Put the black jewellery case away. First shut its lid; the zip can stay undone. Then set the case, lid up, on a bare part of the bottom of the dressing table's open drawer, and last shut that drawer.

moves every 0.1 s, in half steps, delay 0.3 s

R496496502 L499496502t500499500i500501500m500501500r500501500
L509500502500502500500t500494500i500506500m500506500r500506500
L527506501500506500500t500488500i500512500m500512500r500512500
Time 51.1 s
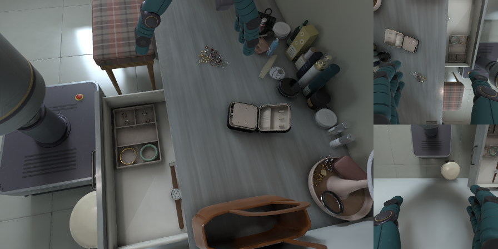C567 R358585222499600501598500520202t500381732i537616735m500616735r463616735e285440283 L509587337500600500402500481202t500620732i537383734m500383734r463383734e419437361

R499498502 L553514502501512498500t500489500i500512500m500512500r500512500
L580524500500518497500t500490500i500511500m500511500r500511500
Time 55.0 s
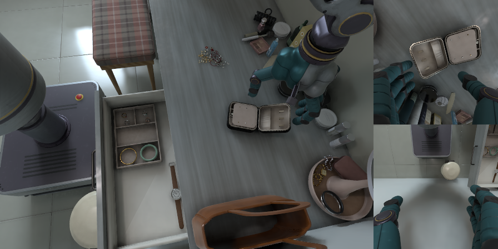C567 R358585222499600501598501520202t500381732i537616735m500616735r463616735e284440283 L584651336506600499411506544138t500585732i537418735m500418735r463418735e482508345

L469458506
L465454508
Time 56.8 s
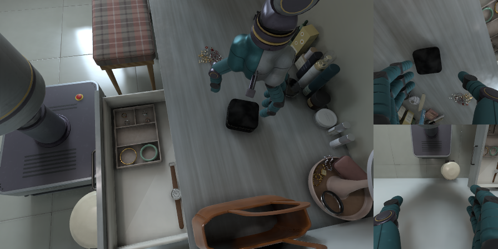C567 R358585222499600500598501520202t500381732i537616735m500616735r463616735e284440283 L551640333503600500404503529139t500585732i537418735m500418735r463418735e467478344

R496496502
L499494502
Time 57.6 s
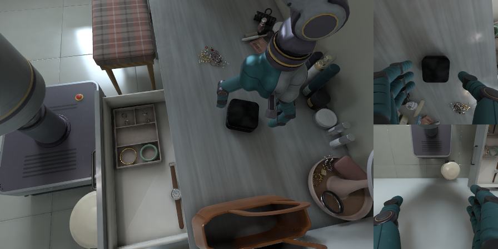C567 R358585222499600501598500519202t500381732i537616735m500616735r463616735e284439283 L556643326500600500401500517138t500585732i537418735m500418735r463418735e470485338

L497548500t500495500i500512500m500512500r500512500
L497536500t500495500i500511500m500512500r500512500
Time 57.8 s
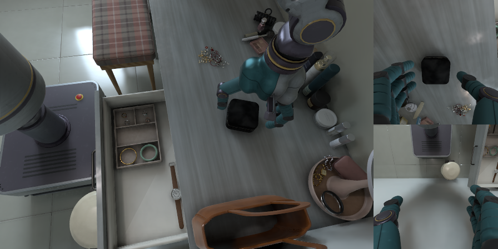C567 R358585222499600501598500519202t500381732i537616735m500616735r463616735e284439283 L556647325499600500401500517126t500579732i537425735m500424735r463424735e472488338

L499518502t500493500i500505500m500505500r500505500
Lt500489500i500504500m500500499r500498500
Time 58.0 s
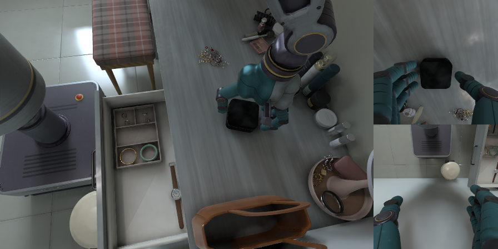C567 R358585222499600501598500520202t500381732i537616735m500616735r463616735e284439283 L556653325499600500401499517114t500574732i537432735m500431735r463431735e474492337

Lt500500499i500501500m500501500r500501500
Lt500497500i500503500m500504500r500504500
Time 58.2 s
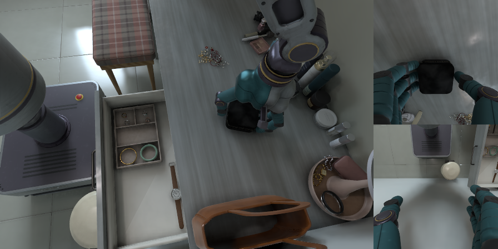C567 R358585222499600501598501520202t500381732i537616735m500616735r463616735e284439283 L556658325499600500401499517105t500572732i537439735m500439735r463439735e475495337

Lt500493499i500506499m500509499r500508499
Lt500488499i500507499m500508499r500508499
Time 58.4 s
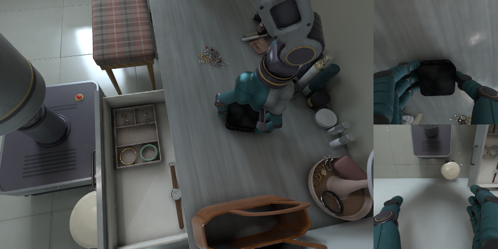C567 R358585222499600501598501520202t500381732i537616735m500616735r463616735e284439283 L556659325499600500401499517099t500568732i537441735m500440735r463440735e475495337

hold
L496494502t500486498i500508499m500509499r500508499
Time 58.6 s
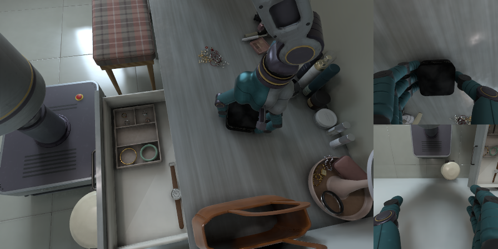C567 R358585222499600501598500519202t500381732i537616735m500616735r463616735e284439283 L556659325500600500401500517099t500568732i537441735m500440735r463441735e475495337

L496484502
L497466500
L485446493500504500500
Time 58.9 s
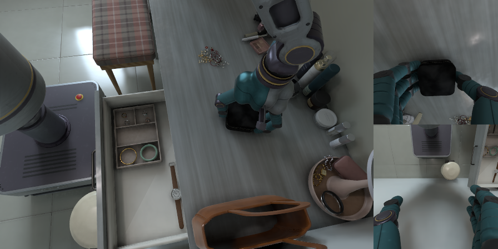C567 R358585222499600501598501519202t500381732i537616735m500616735r463616735e284439283 L556659325500600500401500517096t500567732i537443734m500442734r463443734e475495337

L461436478500514500500
L433446461500526500500
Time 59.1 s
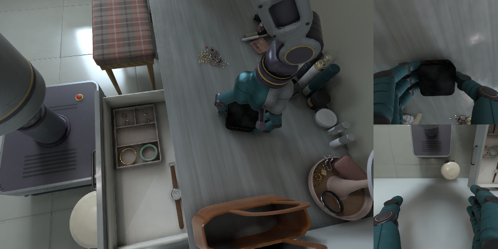C567 R358585222499600501598501519202t500381732i537616735m500616735r463616735e284439283 L556658325500600500401500517096t500566732i537443734m500442734r463444734e475495337

L411468451502534501500
L399488444502538501500
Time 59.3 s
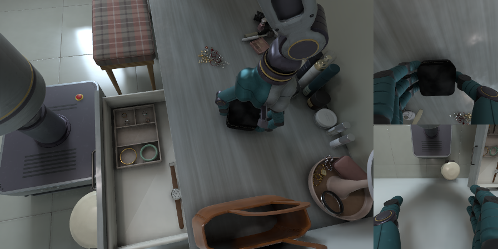C567 R358585222499600501598501519202t500381732i537616735m500616735r463616735e284439283 L555654324500600500402500518096t500566732i537443734m500442734r463444734e473491337

L397494442500538503500
L399492441502538504500
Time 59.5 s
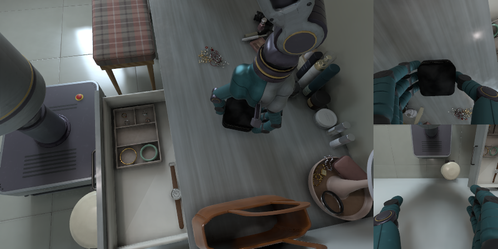C567 R358585222499600501598501519202t500381732i537616735m500616735r463616735e284439283 L549648321501600499403501526096t500566732i537443734m500442734r463444734e469483337

L400492439502538504500
L401494435502540504500
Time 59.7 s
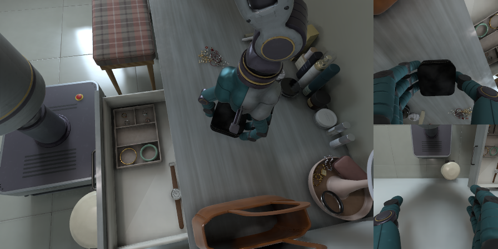C567 R358585222499600501598501519202t500381732i537616735m500616735r463616735e284440282 L539647315502600500408502539096t500566732i537443734m500442734r463444734e465477335

L402498433501538506500
L406498429499538504500
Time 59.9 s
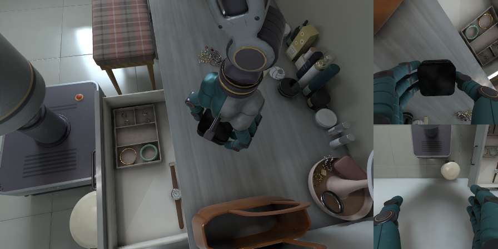C567 R358585222499600501598501519202t500381732i537616735m500616735r463616735e285440282 L529647309502600500414502551096t500566732i537443734m500442734r463444734e461473333

L407500427500538503500
L411500425500536503500
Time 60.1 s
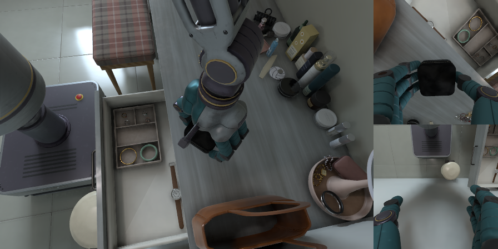C567 R358585222499600501598501519202t500381732i537616735m500616735r463616735e285440283 L519647302502600500423501563096t500566732i537443734m500442734r463444734e457469331

L412502421500536503500
L416504419500536503500
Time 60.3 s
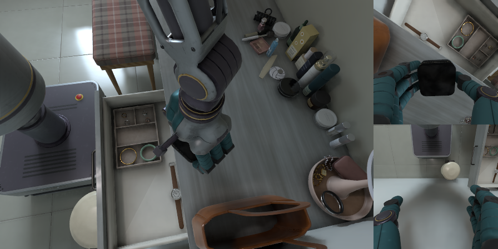C567 R358585222499600501598501519202t500381732i537616735m500616735r463616735e285440283 L509647295501600500432501573096t500566732i537443734m500442734r463444734e455467328

L419506416500536503500e490512456
L423506417500534503500e491514454
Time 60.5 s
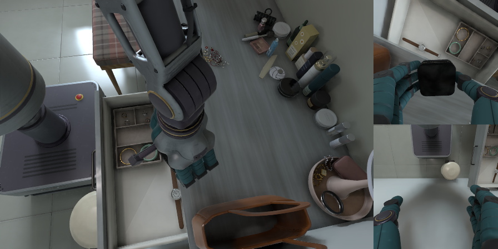C567 R358585222499600501598501519202t500381732i537616735m500616735r463616735e285439283 L500647287501600500443501582096t500566732i537443734m500442734r463444734e452466324

L428506421499532502500e489514453
L439504432499526502500e490512458
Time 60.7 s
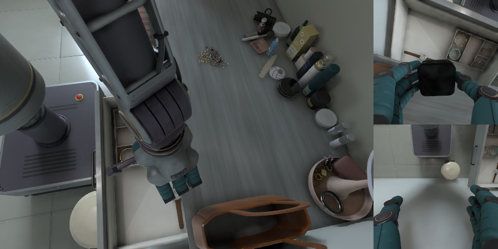C567 R358585222499600501598501519202t500381732i537616735m500616735r463616735e285439283 L493648280501600500451500587096t500566732i537443734m500442734r463444734e450466319

L454502452499518502500e494512469
L475498474497510500500e498508483
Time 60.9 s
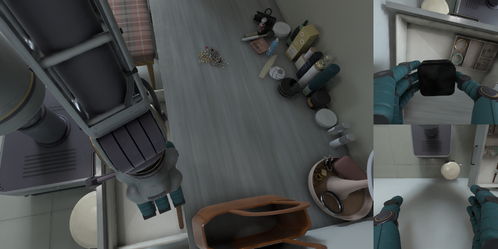C567 R358585222499600501598501519202t500381732i537616735m500616735r463616735e284440283 L483650269500600501466499594096t500566732i537443734m500442734r463444734e448467315

L489496491e504506495
Le507506501
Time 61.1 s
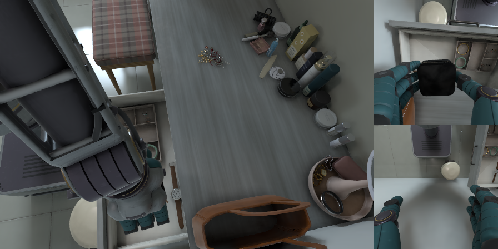C567 R358585222499600501598501520202t500381732i537616735m500616735r463616735e285440283 L477651262500600501476499597096t500566732i537443734m500442734r463444734e447468310

L497496503499500502500
hold
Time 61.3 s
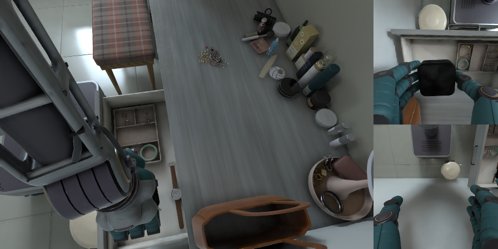C567 R358585222499600501598501520202t500381732i537616735m500616735r463616735e285439283 L474651258500600501480499598096t500566732i537443734m500442734r463444734e446468307

hold
L497510500
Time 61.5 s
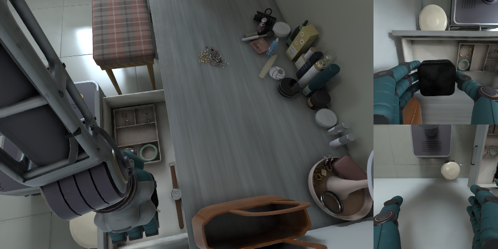C567 R358585222499600501598501519202t500381732i537616735m500616735r463616735e285439283 L474651258500600500480500598096t500566732i537443734m500442734r463444734e446468308

L494528498
L491556498
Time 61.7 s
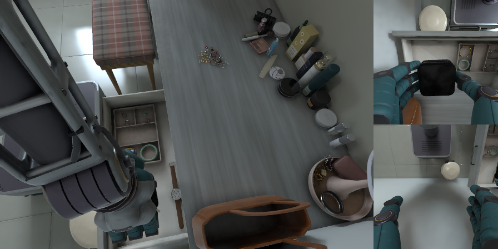C567 R358585222499600501598501519202t500381732i537616735m500616735r463616735e285439283 L474651258500600500481500598096t500566732i537443734m500442734r463444734e446468308

L490572497
L490584497498502499500
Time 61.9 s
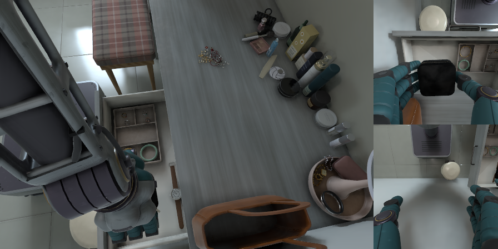C567 R358585222499600501598501519202t500381732i537616735m500616735r463616735e285439283 L474652258500600500480500598096t500566732i537443734m500442734r463444734e446468307

L493586497
L494586501
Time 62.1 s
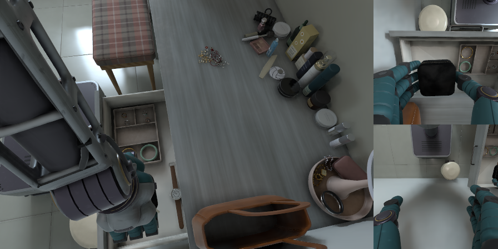C567 R358585222499600501598500519202t500381732i537616735m500616735r463616735e285439283 L473657257499600500480500598096t500566732i537443734m500442734r463444734e448472304

L497582503
L497568503
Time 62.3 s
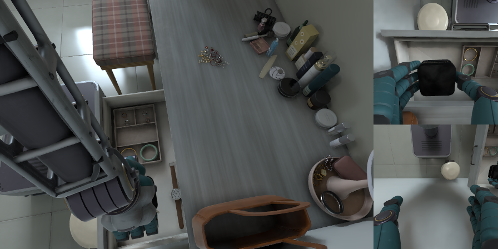C567 R358585222499600500598500520202t500381732i537616735m500616735r463616735e285439283 L472667257499600500481499598096t500566732i537443734m500442734r463444734e450479299

L499552502
L499534502
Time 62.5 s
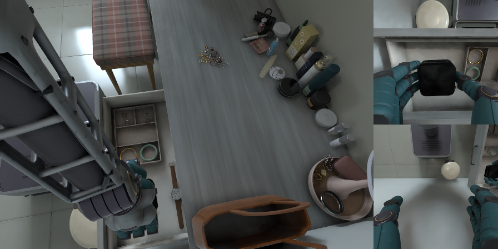C567 R358585222499600500598500520202t500381732i537616735m500616735r463616735e284439283 L472676257499600500481499598096t500566732i537443734m500442734r463444734e452486294

L499522502
L499514502
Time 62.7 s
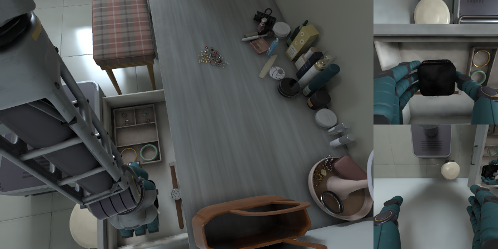C567 R358585222499600500598500520202t500381732i537616735m500616735r463616735e284439283 L472685257499600501481499598096t500566732i537443734m500442734r463444734e454493290

L498510499
L499506502
